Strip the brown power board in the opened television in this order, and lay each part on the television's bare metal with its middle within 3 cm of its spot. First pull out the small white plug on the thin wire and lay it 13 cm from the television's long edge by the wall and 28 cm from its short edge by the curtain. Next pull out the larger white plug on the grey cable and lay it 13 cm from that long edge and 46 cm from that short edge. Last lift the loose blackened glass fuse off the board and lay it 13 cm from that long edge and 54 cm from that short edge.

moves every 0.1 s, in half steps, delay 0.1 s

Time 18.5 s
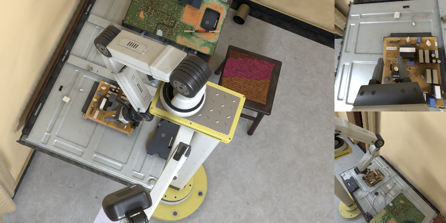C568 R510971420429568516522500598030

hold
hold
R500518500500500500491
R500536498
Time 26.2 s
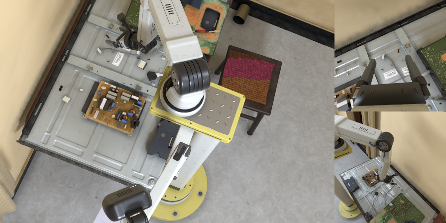C568 R513953496442565548564500577068

done
